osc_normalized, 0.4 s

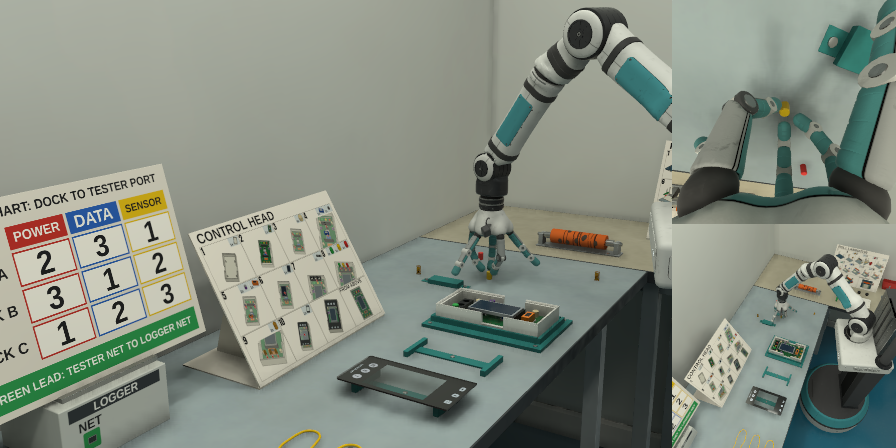R 512 -308 31, 0 0 -100, 62 -79 0, 23, tips 0 -19 146, 112 -36 129, 12 17 146, -11 16 147, -108 -35 134. Base. Camera 243 1524 616, 33 -91 -25, -94 -34 -3

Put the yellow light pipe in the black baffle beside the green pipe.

[0.000, 0.001, -0.034, 0.000, 0.000, 0.000, 0.88, 0.000, 0.045, 0.001, 0.000, 0.000, 0.000, -0.016, -0.025, 0.001, 0.024, -0.041, -0.001, 0.000, 0.000, 0.000, 0.000, 0.000, 0.000]
